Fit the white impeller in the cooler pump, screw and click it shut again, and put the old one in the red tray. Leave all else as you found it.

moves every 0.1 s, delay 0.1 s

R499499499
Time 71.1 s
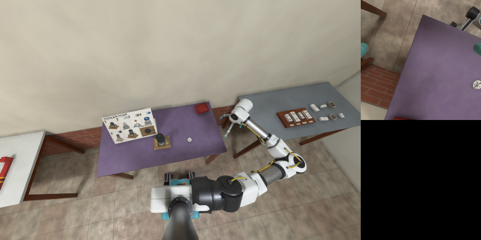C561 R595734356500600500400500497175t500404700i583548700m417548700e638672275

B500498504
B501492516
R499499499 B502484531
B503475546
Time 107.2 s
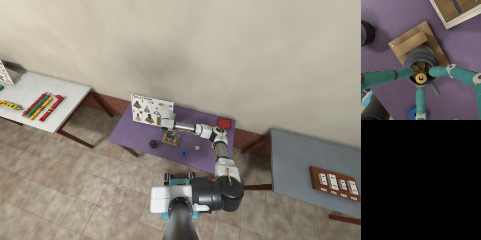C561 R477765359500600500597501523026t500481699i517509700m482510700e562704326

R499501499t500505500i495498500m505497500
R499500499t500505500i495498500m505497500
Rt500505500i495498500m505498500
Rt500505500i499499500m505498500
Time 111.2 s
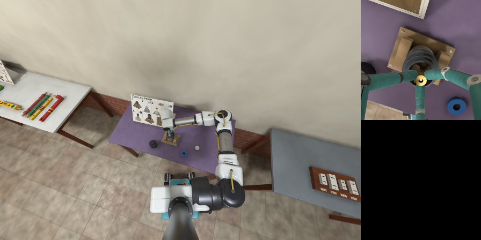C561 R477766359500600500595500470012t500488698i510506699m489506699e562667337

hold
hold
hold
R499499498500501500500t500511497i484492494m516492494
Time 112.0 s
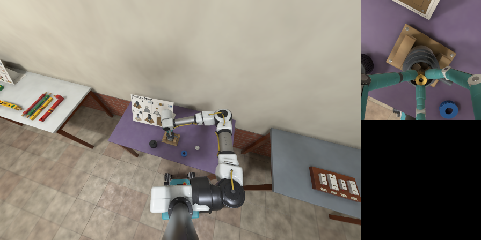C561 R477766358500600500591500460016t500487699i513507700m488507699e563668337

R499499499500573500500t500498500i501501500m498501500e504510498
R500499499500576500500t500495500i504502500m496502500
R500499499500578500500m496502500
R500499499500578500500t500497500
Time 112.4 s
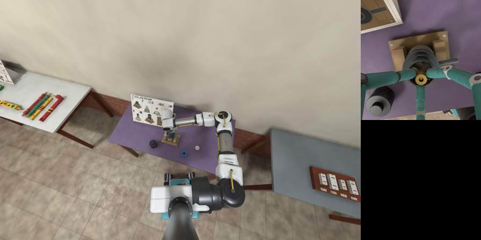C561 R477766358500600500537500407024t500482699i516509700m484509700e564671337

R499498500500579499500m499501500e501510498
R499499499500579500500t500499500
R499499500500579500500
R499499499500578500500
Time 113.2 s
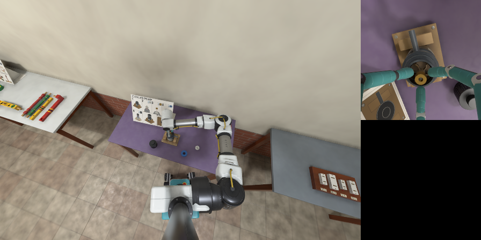C561 R477766359500600500405500469027t500480699i517510700m483510700e565679335

R499499499500579500500e501515496
R499499499500578500500
R499499499500578500500
R499499499500578500500
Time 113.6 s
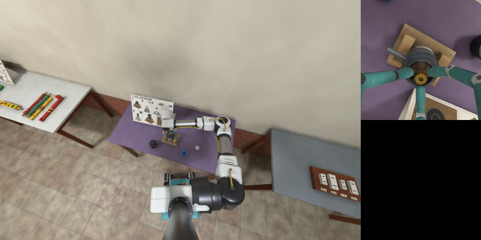C561 R477765359500600500413500549027t500480699i517510700m483510700e565684334

R499499499500579500500e500517494
R500499499500579500500
R499499499500579500500
R499500498500578500500
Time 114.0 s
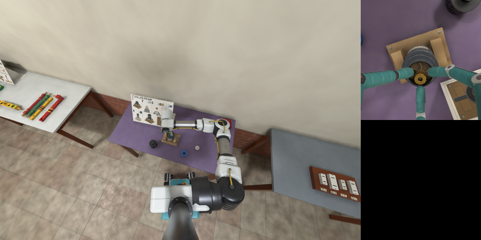C561 R477766359500600500476500597027t500480699i517510700m483510700e565690332

R499499499500578500500t500502500i497499500m503499500e498520492
R499499499500578500500t500504500i495497500m505498500
R499499499500575500500
R499499499500555500500t500504501i495497500m504497500
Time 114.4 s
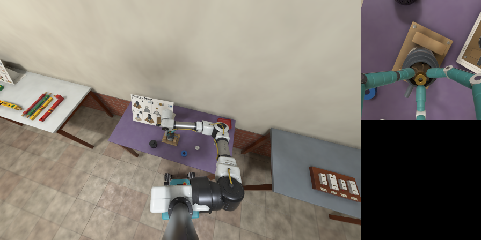C561 R477766359500600500554500584018t500484699i513507700m487508700e564696329

R499500499500528500500t500504501i495497500m504497500
R499499499500490500500t500505500i495497500m500499500e501495502
R499499499500458500500i496498498m504497498
R500499499501436500500t500509497i488493495m512492495
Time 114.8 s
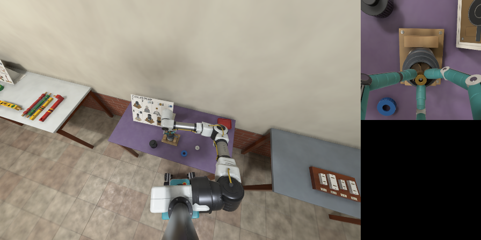C561 R477766359500600500563501578015t500486700i511507700m487507700e564697329

R500499499500426500500t500512495i485490493m518491493e504478509
R500498499501423500500t500512495i484489493m518492493
R499498499500422500500t500514494i482488491m520492492
R499498499500421500500t500515494i480487490m521491491e502478508
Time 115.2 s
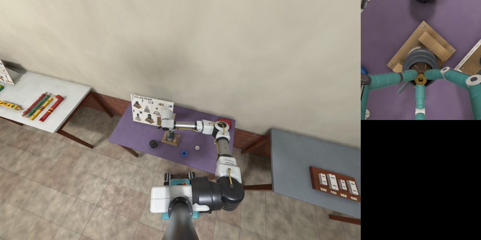C561 R477766359500600500490500599012t500488699i510506700m489505699e565691331

R499498499500420500500i479487490m522491491
R499498499500420500500
R499498499500420500500
R499498499500421500500e501481506
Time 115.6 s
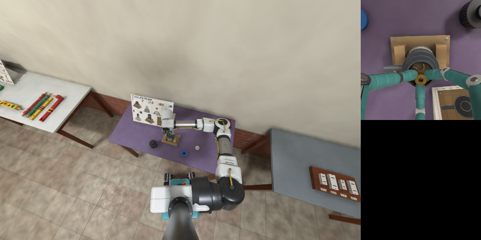C561 R477766358500600500419500559012t500488699i510506699m489505699e565685333

R499498499500421500500
R499498499500421500500i480486490m523492491
R499498499501420500500e499482505
R499498499501420500500
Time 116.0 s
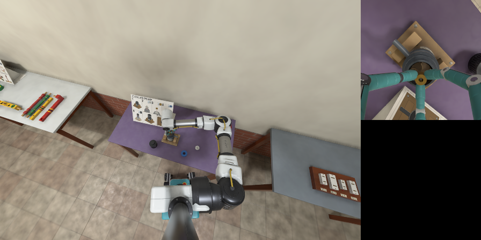C561 R477766359500600500402500481012t500488699i511506700m489506699e565680335

R499498499500420500500
R499498499500421500500
R499498499500421500500e497485504
R499498499500421500500
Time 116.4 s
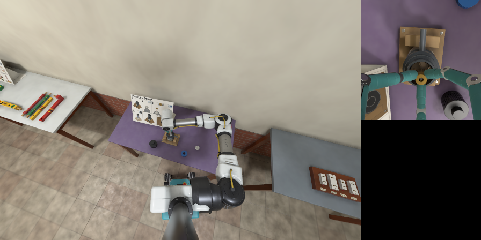C561 R477766359500600499448499415012t500488699i511505700m490507699e565675336

R499498499501420500500
R499498498501420500500
R500498499501420500500i477488490m521491491e500487502
R500498499500421500500
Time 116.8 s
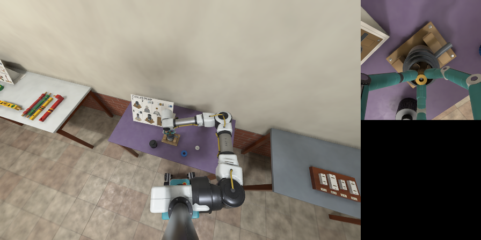C561 R477765358500600500528500404012t500488699i511506700m490507699e564671337

R500498499500421500500
R499498499500421500500e498487502
R499498499500424500500
R500498499500443500500
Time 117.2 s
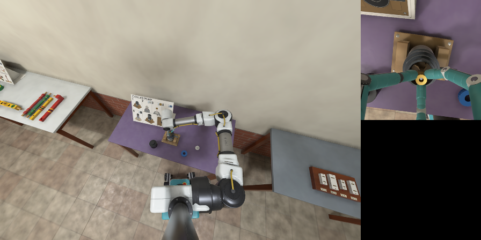C561 R477766358500600500590500455012t500488699i511506700m490507699e563668337

hold
hold
hold
hold
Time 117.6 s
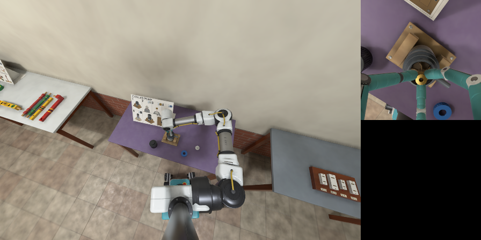C561 R477765358500600499599500483012t500488699i511506700m490507699e563667338

hold
Rt500511497i483490493m517494494
R499499499501506500500t500504499i494497498m506498498
R499499499501525500500t500499500i501500500m499500500
R499499499500547500500i501501500m499501500
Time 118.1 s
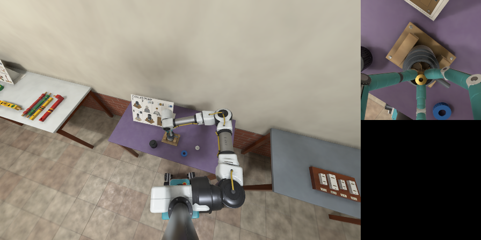C561 R477765359500600500597500478014t500487699i512506700m489507700e563667338

R499499499500565500500t500499500i501501500m499501500e501508499
R499499499500574500500t500498500i501502500m498501500
R499499499500578500500t500495500i505504500m496502500
R499499499500579500500t500495500m496501500
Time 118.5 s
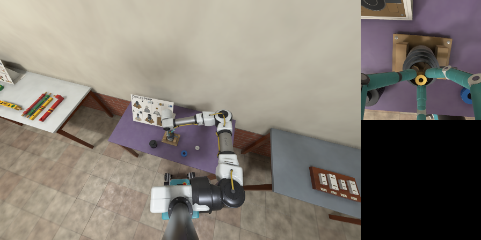C561 R477765359500600500560500420020t500484699i514508700m486509700e564669337

R499500499500579500500i503502500e501512498
R499499499500579500500m498500500
R499499499500580500500
R499499498500580500500
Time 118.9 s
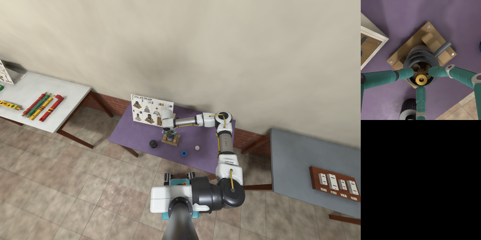C561 R477765359499600500481500402027t500481699i518510700m483510700e565673336

R500499499500580500500e502513497
R499500499500579500500
R499499499500579500500
R499499499499580500500
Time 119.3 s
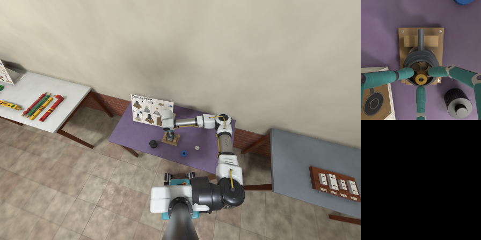C561 R477766359500600500415500448027t500481699i518510700m483510700e565678335

R499499499499580500500e501515496
R500499499500580500500
R499499499500579500500
R499499499500579499500
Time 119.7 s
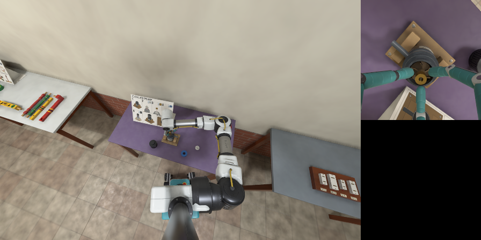C561 R477766359500600500404500528027t500481699i518510700m483510700e565683334

R499499499500579500500e500517495
R499500499500580500500
R499500499500580500500
R499499499500580500500
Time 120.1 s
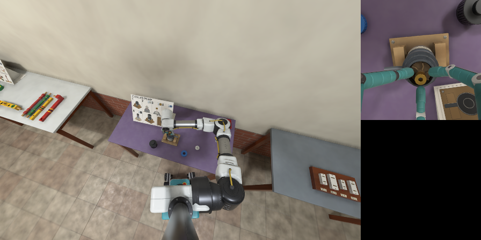C561 R477765359500600500456500590027t500481699i518510700m483510700e565688332

R499499498500579500500e499519493
R499499499500579500500t500502501i497498500m503498500
R499499499500579500500t500504501i495497500m505497500
R499499499500576500500t500505500i495497500
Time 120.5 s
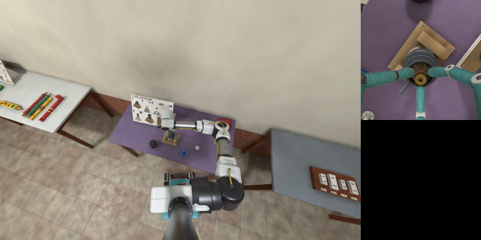C561 R477765359500600500536500593022t500482700i515509700m485508700e564694330

R499499499500556500500t500506500i495497500m505497500
R499499499500529499500t500506500i495497500m505497500
R499499499500490499500t500501500i494497500m501499500e501494502
R499499499500458500500t500505498i494497497m506496497
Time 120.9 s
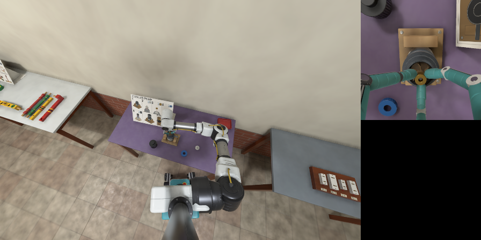C561 R477765359500600500572500570014t500487701i511506701m488508701e563698329

R499499499500436500500t500511495i486492493m514491493
R500499498500426500500t500513495i485490493m517490493e505478509
R500498499501423500500t500513495i485489493
R500498499500421500500t500514495i484487492m518489492
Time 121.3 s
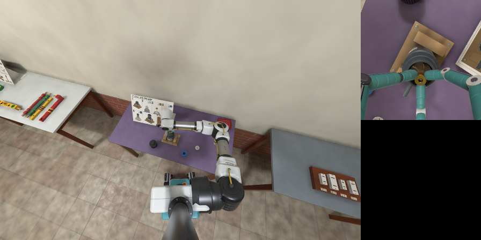C561 R477765359500600500510500599012t500488699i510507700m489507699e565692331

R499498499500421500500t500516494i481486491m520488491e502477508
R499498499500421500500t500517494m521488491
R499498499500421500500i480485490
R499498499500421500500
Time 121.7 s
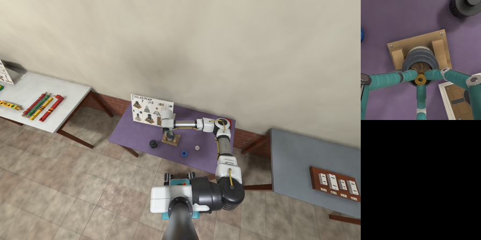C561 R477765359500600500434500575011t500488699i510507699m490507699e565686333

R499498499500420500500
R499498499500420500500e501482505
R500498499500420500500
R499498499500421500500m519487491
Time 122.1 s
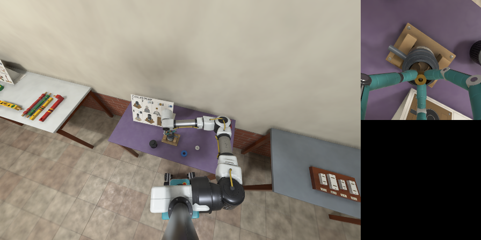C561 R477765358500600500400500502011t500488699i510506699m490507699e565681335

R499498499500421500500
R499498499500421500500e499483504
R499498499500420500500
R499498499501420500500
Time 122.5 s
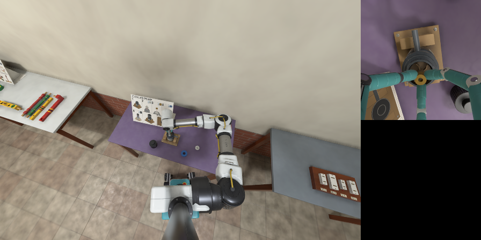C561 R477765358500600500431500428011t500488699i510506699m490507699e565676336

R499498500501420500500
R499498499500421500500e498486503
R499498500500421500500i481484490m519487491
R499498500500421500500
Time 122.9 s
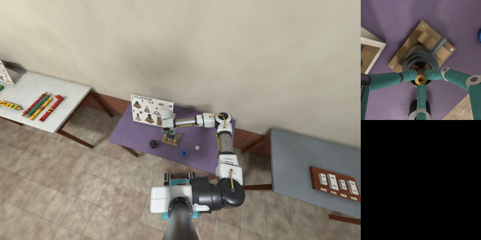C561 R477765358500600500507500400011t500488699i510506699m490507699e564672337

R499498499500420500500
R499498499500420500500e498487502
R499498499500420500500
R499498499500424500500
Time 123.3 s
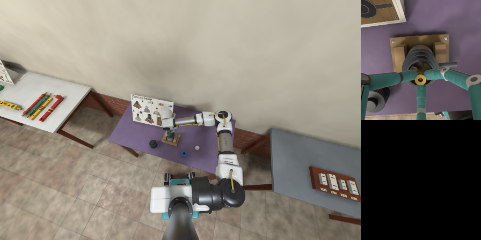C561 R477765358500600500579500438011t500488699i510506699m490507699e563668337

R499498499500444500500
R499498499500466500500
Rt500514495i484486492m516488493
Rt500512496i487488493m513490494
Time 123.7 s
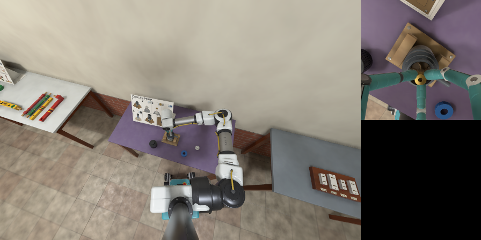C561 R477765359500600500598500482011t500488699i510506699m490507699e563667338

hold
hold
R498499499500501500500t500509497i490491496m510492496
R498499499500506500500t500503499i497497499m503497499
R498499499500525500500t500499500i501500500m500501500e503501499
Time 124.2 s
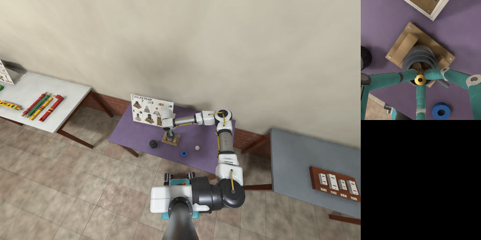C561 R477765359500600500599500483012t500487699i510506700m489507700e562667338

R499499499501547500500t500499500i501500500m499500500
R499499499501565500500t500498500i501501500m498500500
R499499498500574500500t500497500i501501500
R499499499500578500500t500494500i505504499m495502499e504511498
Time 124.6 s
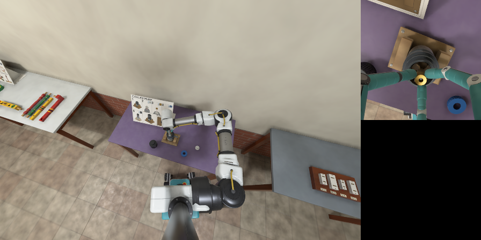C561 R477766359500600500581500441017t500485699i513507700m487508700e563669337

R499500498500579500500t500496500i505503499
R499500499500579500500m497502500
R499499499500579500500i501500500e503510498
R500499499500580500500
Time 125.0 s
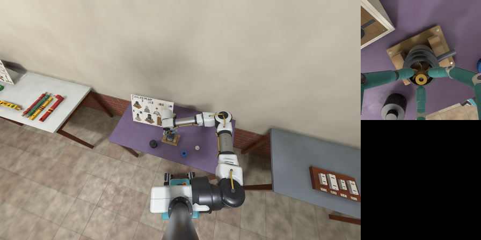C561 R477765359500600500512500401027t500480699i517510699m483510699e564672337

R500499499500580500500
R500499499500580499500
R499499499500580499500
R499499499500579500500e501514497
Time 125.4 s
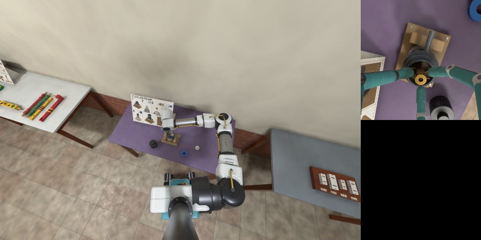C561 R477765359500600500434500424027t500480699i517510699m483510700e565676336

R499499499500579500500
R499499499500579500500
R499499499500580500500
R499499499500580500500e501516495
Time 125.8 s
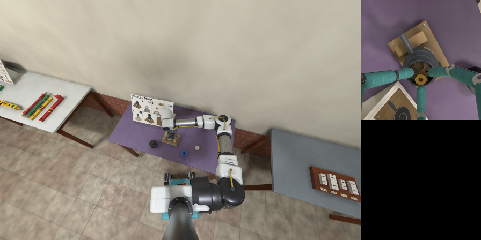C561 R477765359500600500400500497027t500480699i517510699m483510700e565681335

R499500499500580500500
R499499499500579500500
R499500499500579500500
R499499499500579500500e500518494
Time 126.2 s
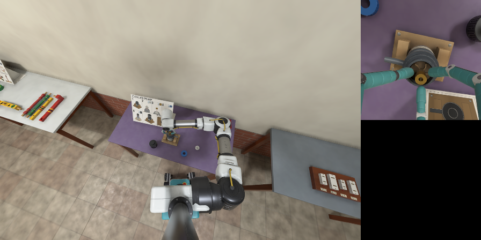C561 R477765359500600500431500572027t500480699i517510699m483510700e565686333

R499499499500580500500
R499499499500580500500
R499499499500580500500t500503500i498499500m503498500e499519492
R499499499500579500500t500505500i496498500m504497500
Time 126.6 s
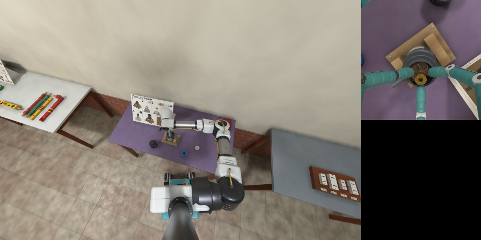C561 R477765359500600500507500600027t500481699i517510699m483510700e565692331

R499499499500575500500t500505500m504497500
R500499499500555499500t500505500i496498500m505497500
R500500499500528499500t500505500i496498500m505497500
R499499499501490499500t500501500m501500500
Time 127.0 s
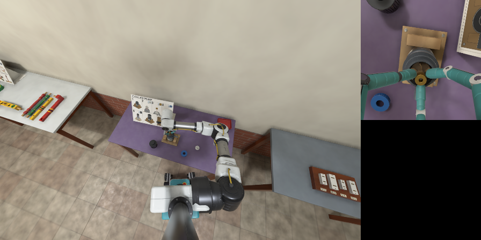C561 R477765359500600499571501570016t500486700i513507699m488507700e564698329

R499499499501459500500t500502499i499499500m502498499e504487506
R499499499500437500500t500508497i492495497m510494496
R500499499500426500500t500514495i485490493m519489492
R499499499500422500500t500518493i480489491m523488490e504477509
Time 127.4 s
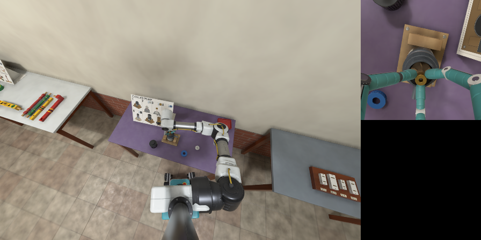C561 R477765359500600500540500592013t500487699i511506699m488506700e564693331

R499498499500421500500
R499498499500421500500i481491492
R499498500500421500500t500516494m522487490
R499498500500421500500
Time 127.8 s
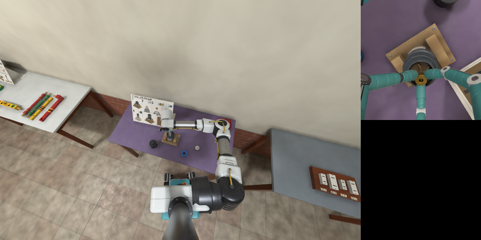C561 R477765358500600500460500592011t500488699i511505699m489507700e565687333

R499498500500421500500e501480506
R499498500500421500500
R499498500500420500500
R499498500500420500500
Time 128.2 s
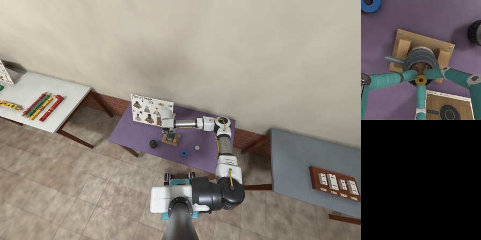C561 R477765359500600500406500533011t500488699i511505699m489506700e565681335

R498498500500420500500e498481505
R498498499500421500500
R498498499500421500500t500515495i480492492m521487490
R498498499500421500500
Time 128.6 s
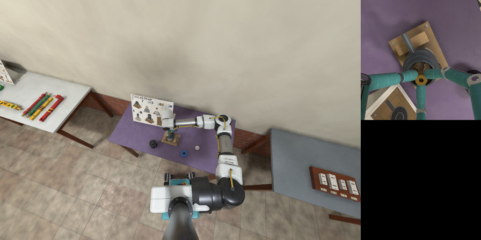C561 R477765359500600500412500452011t500489699i511506699m489507700e565676336

R498498499500420500500
R498498499500420500500
R498498499500420500500e498485503
R498498499500420500500
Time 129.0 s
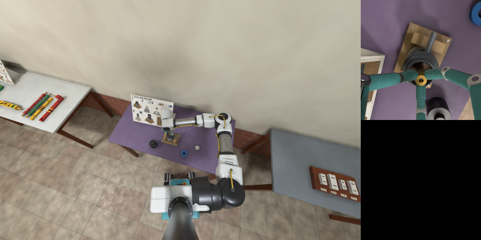C561 R477765359500600500476500403012t500488699i510506699m489506700e564673337

R499498498500421500500
R499498498500421500500
R499498498500421500500e499487502
R499498498500420500500
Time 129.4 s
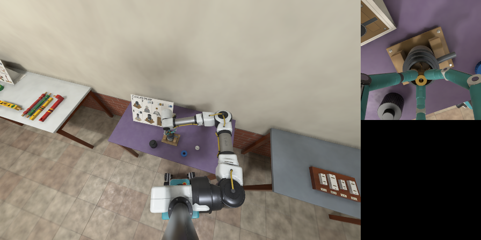C561 R477765359500600500555500417012t500488699i510506699m489506700e563669337

R499498498500424500500
R499498498500443500500
hold
hold
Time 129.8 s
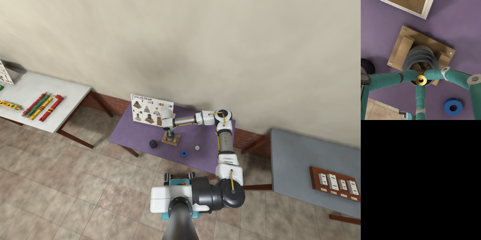C561 R477765358500600500597500475012t500488699i510506699m489506700e562666337

hold
hold
hold
Rt500511496i485494494m517490493
